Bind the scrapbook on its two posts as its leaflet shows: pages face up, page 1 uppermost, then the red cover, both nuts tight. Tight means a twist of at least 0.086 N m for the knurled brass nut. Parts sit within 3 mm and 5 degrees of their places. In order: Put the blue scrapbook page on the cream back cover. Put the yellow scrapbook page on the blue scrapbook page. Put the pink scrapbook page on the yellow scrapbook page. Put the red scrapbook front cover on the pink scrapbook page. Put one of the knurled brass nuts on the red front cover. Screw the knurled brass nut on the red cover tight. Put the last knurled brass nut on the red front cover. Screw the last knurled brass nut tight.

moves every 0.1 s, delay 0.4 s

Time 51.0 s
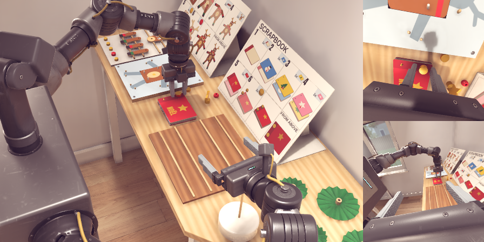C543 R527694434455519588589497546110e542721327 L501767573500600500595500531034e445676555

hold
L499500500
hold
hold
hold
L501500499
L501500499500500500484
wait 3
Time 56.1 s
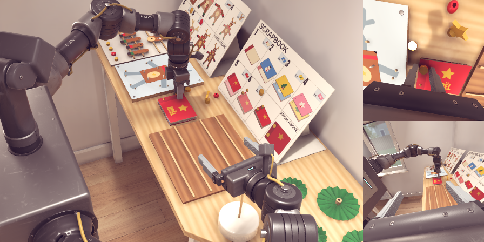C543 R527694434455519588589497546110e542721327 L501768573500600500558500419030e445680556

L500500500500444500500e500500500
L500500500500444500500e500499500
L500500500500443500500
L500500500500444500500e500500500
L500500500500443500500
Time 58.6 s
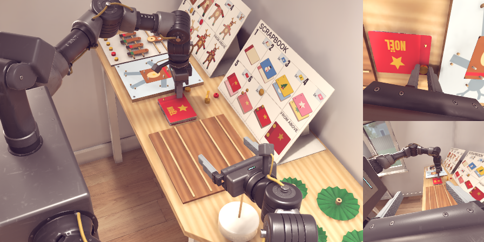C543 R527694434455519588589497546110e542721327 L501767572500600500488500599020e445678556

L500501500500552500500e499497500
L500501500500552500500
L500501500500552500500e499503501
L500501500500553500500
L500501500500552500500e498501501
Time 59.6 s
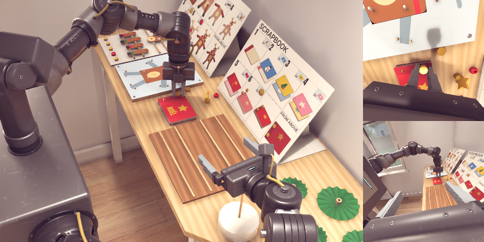C543 R527694434455519588589497546110e542721327 L501767572500600500598500480020e446675555

L500501500500552500500e498501501
L500501500500552500500e499503501
L500501501500551500500
L500501501500552500500e498501501
L500501500500552500500
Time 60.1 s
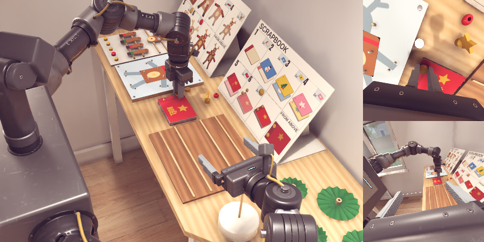C543 R527694434455519588589497546110e542721327 L501768572500600500538500408020e446675555

L500501500500551500500e499502501
L500501500500551500500
L500501500500552500500e500500500
L500501500500552500500
L500501500500541500500
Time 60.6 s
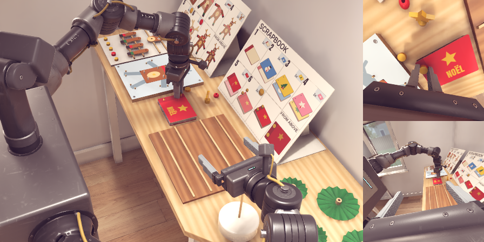C543 R527694434455519588589497546110e542721327 L501768572500600500447501415020e446675555

L500501500500520500500
hold
hold
L500501500500499500510
hold
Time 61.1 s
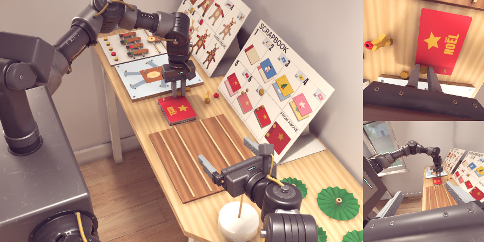C543 R527694434455519588589497546110e542721327 L501768572501600500403501475020e446674555

hold
hold
L500499500500496500500
L500499500500477500500
L500500500500456500500
L499500501500446500500
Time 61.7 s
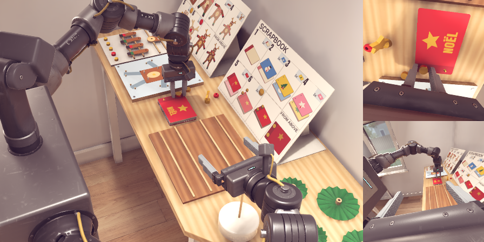C543 R527694434455519588589497546110e542721327 L501768572501600500403501475030e446674555

L499500501500444500500
L500500500500443500500
L500500500500443500500
L500500500500444500500e499504501
L500500499500445500500
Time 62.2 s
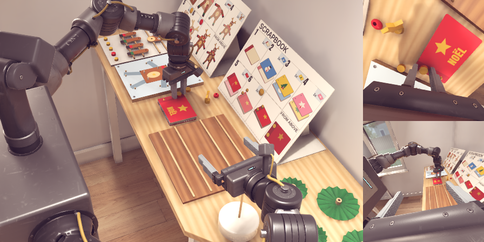C543 R527694434455519588589497546110e542721327 L501768573500600500437501422030e445678556

L501499499500444500500e500500500
L500500500500443500500e501496499
L500500500500444500500
L500500500500445500500e500500500
L499500500500444500500
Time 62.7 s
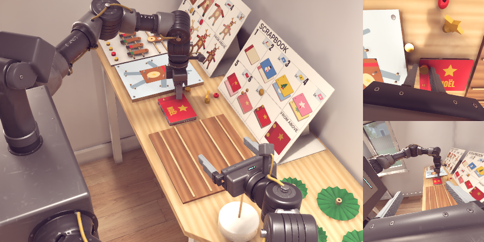C543 R527694434455519588589497546110e542721327 L501768572500600500545500411030e445681556

L500499500500444500500e499496500
L500500500500444500500
L501499500500444500500e500499500
L500501500500444500500e500500500
L500500500500444500500e500499500
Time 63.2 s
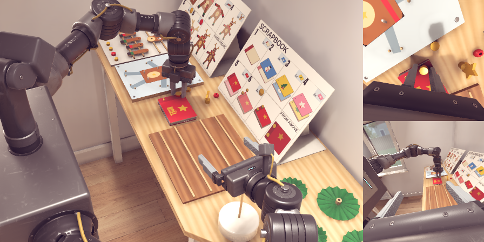C543 R527694434455519588589497546110e542721327 L500768573500600500600500493030e445680556

L499500499500444500500e498500501
L500499500500444500500e500500500
L500500500500444500500e500500500
L500500500500447500500e500499500
L500500500500458500500
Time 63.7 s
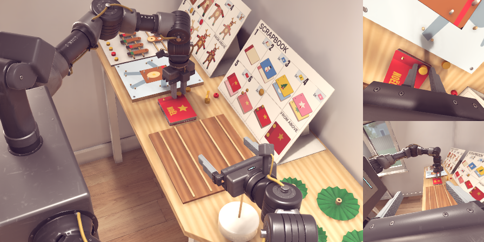C543 R527694434455519588589497546110e542721327 L501768572500600500557500582030e445680556

L500499500499473500500
L500499500500487500500e499497500
hold
hold
L500500499499501500488
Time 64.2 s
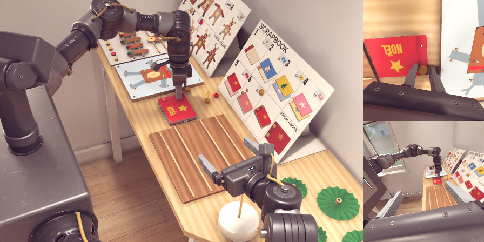C543 R527694434455519588589497546110e542721327 L501768572500600500481500598030e445681556

L500500500
L500500500500500500500
hold
L500500500500501500500
L500500500500508500500
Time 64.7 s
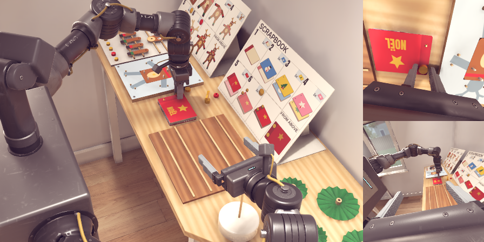C543 R527694434455519588589497546110e542721327 L501768572500600500475500597030e445680556

L500501500500518500500
L500501500500534500500
L500501500500548500500
L500501500500555500500
L500501500500556500500
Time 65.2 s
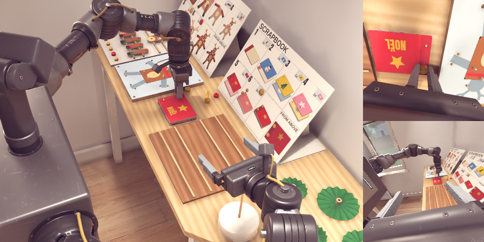C543 R527694434455519588589497546110e542721327 L501768572500600500483500598020e445679556

L500501500500557500500
L500501500500557500500e500500500
L500501500500556500500
L500501501500556500500e500500500
L500501501500556500500e498501501
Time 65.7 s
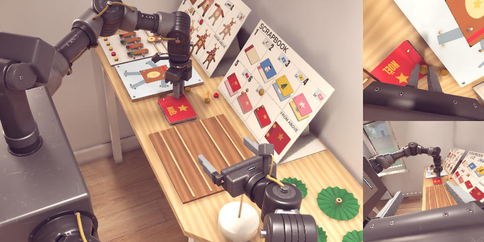C543 R527694434455519588589497546110e542721327 L501768572500600500574500567020e446676555

L500501500500556499500
L500501500500556500500e498501501
L500501500500556500500
L500501500500556500500e498501501
L500501500500555500500e499503501
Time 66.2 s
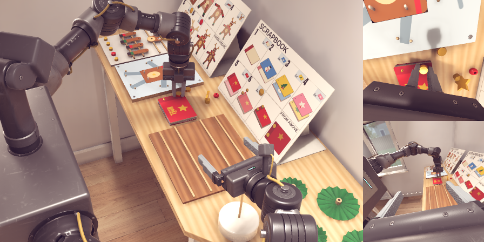C543 R527694434455519588589497546110e542721327 L501768572500600500598500480020e446676555

L500501500500556500500
L500501500500557500500e500500500
L500501500500556500500
L500501500500556500500e499502501
L500501500500557500500
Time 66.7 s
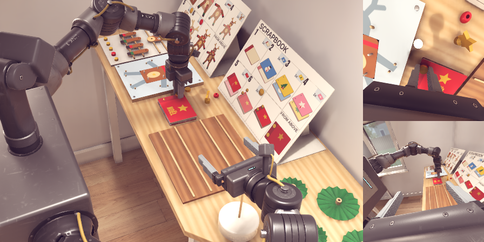C543 R527694434455519588589497546110e542721327 L501768572500600500523500403020e446676555

L500501500500556500500e498500501
L500501500500556500500
L500500500500553500500
L500500500500533500500
hold
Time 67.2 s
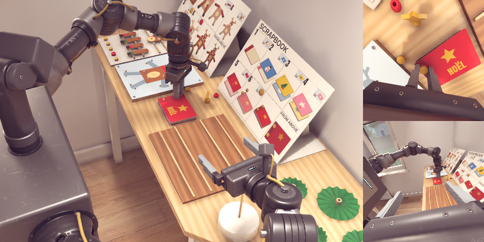C543 R527694434455519588589497546110e542721327 L501768572500600500435500424020e446675555

L500500500500502500500
hold
hold
L500500500500500500510
hold
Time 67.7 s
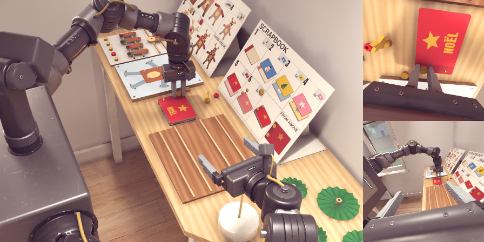C543 R527694434455519588589497546110e542721327 L501768572501600500403501475020e446674554

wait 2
L500500500500496500500
L500500500500478500500
L500500500500459500500
L500500500500449500500
L500500500500447500500
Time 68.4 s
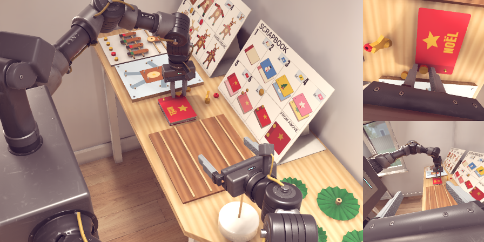C543 R527694434455519588589497546110e542721327 L501768572501600500404501472030e446674554

L499500500500447500500
L499500500500447500500
L499500500500447500500
L500500500500447500500e500501500
L500500500500447500500
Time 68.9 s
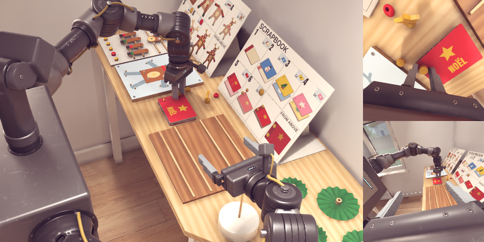C543 R527694434455519588589497546110e542721327 L501768572500600501460501408030e445678556

L501499500500448500500e500499500
L500500500500447500500e500499500
L500500500500447500500e500499500
L500500499500447500500e498500501
L500500500500448500500e500500500
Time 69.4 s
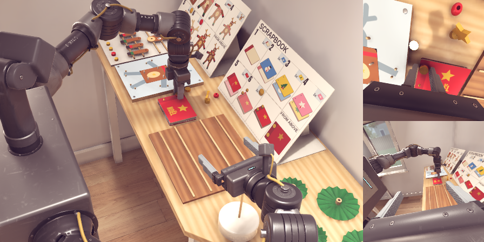C543 R527694434455519588589497546110e542721327 L501768573500600500561500421030e445681556

L500500500500447500500e500500500
L500500500500447500500e500500500
L500500500500447500500e500500500
L500499500500447500500e500499500
L500500500500447500500e500499500
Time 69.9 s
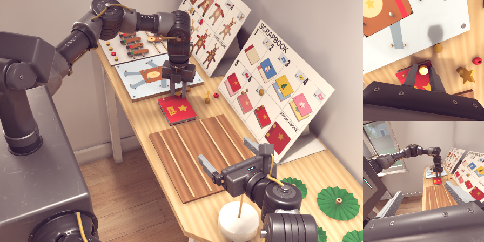C543 R527694434455519588589497546110e542721327 L501768572500600500600500507030e445680556

L500500500500448500500e500500500
L500500499500447500500e500501500
L500500499500450500500e500501500
L500499500500460500500
L500499500500474500500
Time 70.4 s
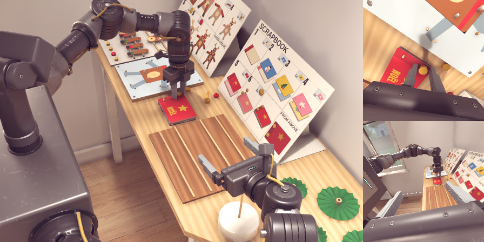C543 R527694434455519588589497546110e542721327 L501768573500600500558500581030e445680556

L500499500500487500500
hold
hold
L500500500500500500488
hold
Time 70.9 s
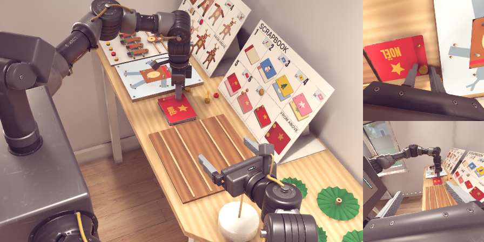C543 R527694434455519588589497546110e542721327 L501768572500600500500500600030e445681556

hold
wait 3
L500500500500502500500
L500500500500508500497
L500501500500517500500
L500501500500533500500e500492499
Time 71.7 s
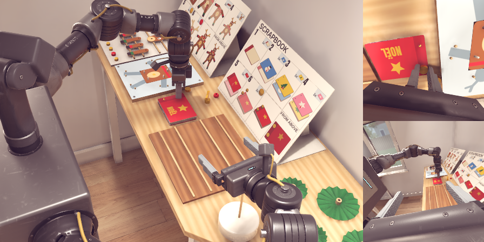C543 R527694434455519588589497546110e542721327 L501768572500600500500500600020e445681556

L500501500500546500500
L500501500500552500500
L500501500500553500500
L500501500500553500500
L500501500500553500500
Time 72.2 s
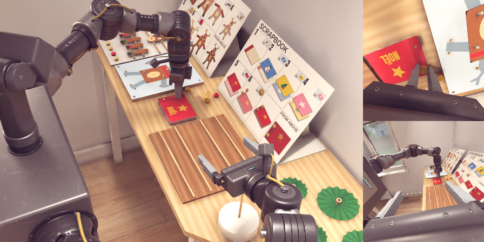C543 R527694434455519588589497546110e542721327 L501768572500600500535500594020e445679556

L500501500500553500500e500499500
L500501500500553500500
L500501500500553500500e499503501
L500501500500553500500
L500501500500553500500e500500500
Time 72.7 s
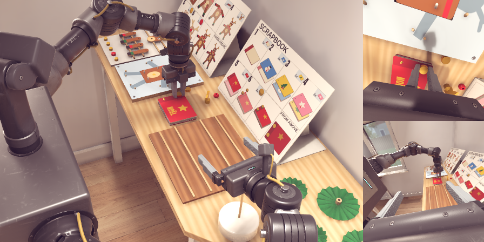C543 R527694434455519588589497546110e542721327 L501768572500600500597500523020e446676555

L500501500501553500500
L500501500500553500500e498501501
L500501500500553500500e499504501
L500501500500553500500
L500501500500553500500e498501501
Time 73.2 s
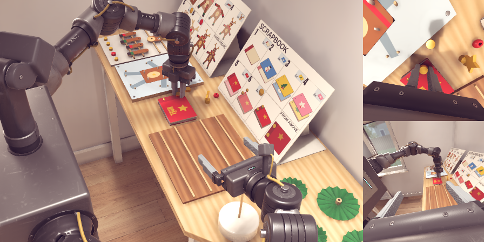C543 R527694434455519588589497546110e542721327 L501768572500600500566500425020e446675555

L500501500500552500500
L500501501500553500500e501502500
L500501501500553500500
L500500500500553500500e499502501
L500500500500553500500
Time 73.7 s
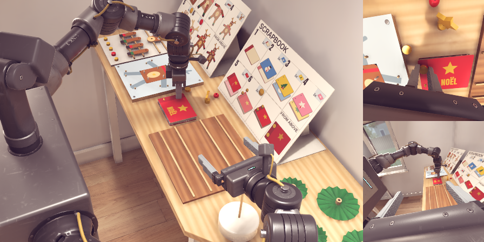C543 R527694434455519588589497546110e542721327 L501768572500600500484500401020e446676555

L500500501500549500500
L500500500500531500500
L500500500500512500500
hold
hold
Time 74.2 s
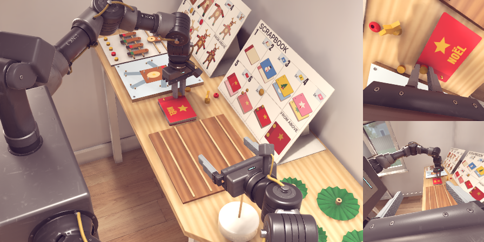C543 R527694434455519588589497546110e542721327 L501768572500600500410500457020e446675555

L500500500500500500510
hold
hold
hold
L500500500500496500500
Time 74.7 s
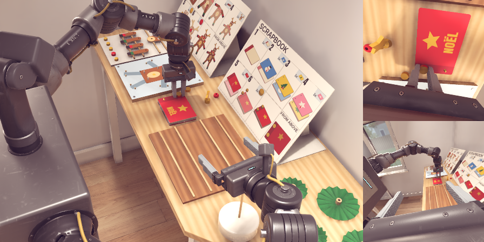C543 R527694434455519588589497546110e542721327 L501768572500600500403500475020e446674554

L500500500500478500500
L500500500500459500500
L499500500500449500500
L499500500500447500500
L500500500500447500500
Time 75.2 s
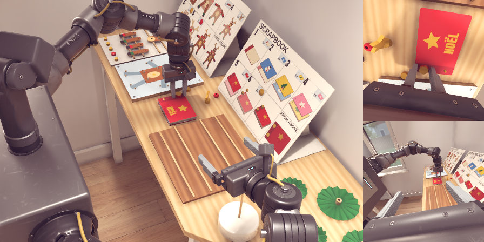C543 R527694434455519588589497546110e542721327 L501768572500600500407500463030e446675555

L500500500500447500500
L500500500500447500500e499505501
L500500500500447500500e500500500
L500500500500447500500e501497499
L500500500500447500500
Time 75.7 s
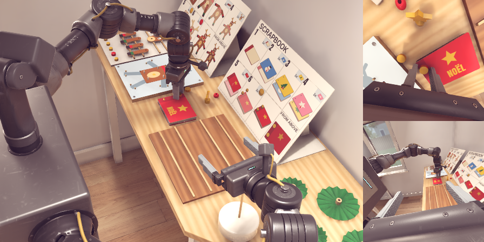C543 R527694434455519588589497546110e542721327 L501768572500600500477500403030e445680556

L500500500500447500500e500500500
L500500500500448500500
L500499499500447500500e500499500
L499500500500447500500
L500499500500448500500e501497499
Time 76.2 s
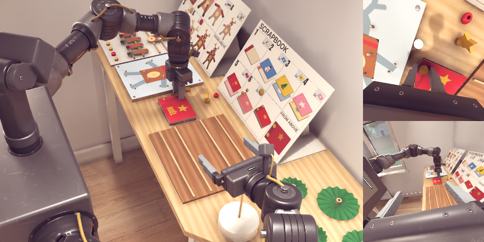C543 R527694434455519588589497546110e542721327 L501768573500600500568500427030e445680556

L500500500500447500500
L501499500500447500500e500499500
L500500500500446500500e500499500
L500500500500447500500e501496499
L499501499499447500500
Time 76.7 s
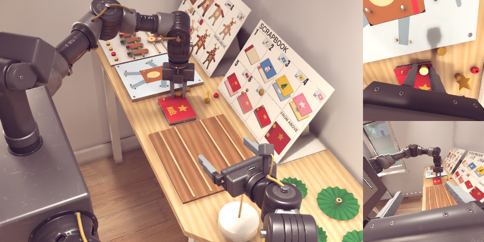C543 R527694434455519588589497546110e543721327 L501768572500600500599500515030e445680556

L500500499499447500500e500500500
L500500500500449500500
L500499500500461500500
L499499500500475500500e500500500
L500499501500488500500
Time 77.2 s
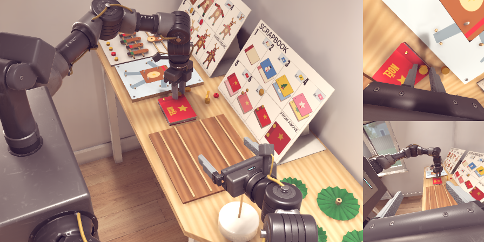C543 R527694434455519588589497546110e542721327 L501768572500600500533500594030e445680556

L500499500500496500500
hold
L500500500500500500488
hold
hold
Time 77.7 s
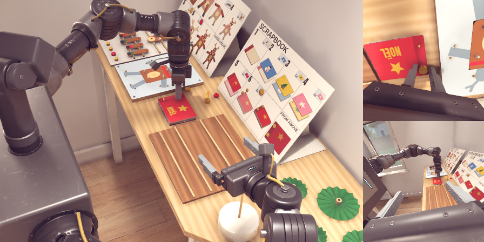C543 R527694434455519588589497546110e542721327 L501768572500600500501500600030e445681556

hold
L500500500500502500500
L500500500500508500500
L500501499500518500497
L500501499500533500500
L500501500500545500500
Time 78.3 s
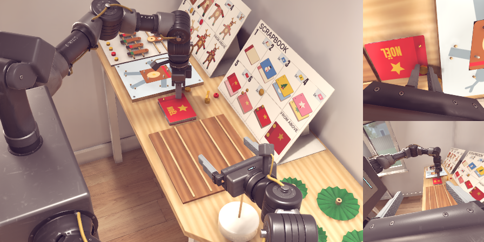C543 R527694434455519588589497546110e542721327 L501768572500600500502500600020e445681556

L500501500500552500500e503489497
L500501500500553500500
L500501500500553500500e500494499
L500501500500553500500
L500501500501552500500e500500500
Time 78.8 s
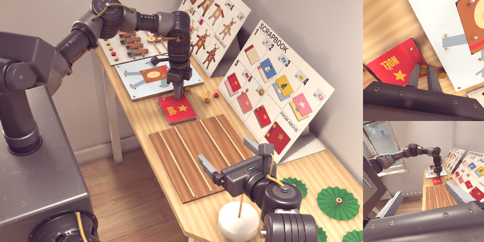C543 R527694434455519588589497546110e542721327 L501768572500600500553500585020e446678555

L500501500501553500500e499503501
L500501500500553500500
L500501500500553500500e500500500
L500501500500553500500
L500501500500553500500e499503501
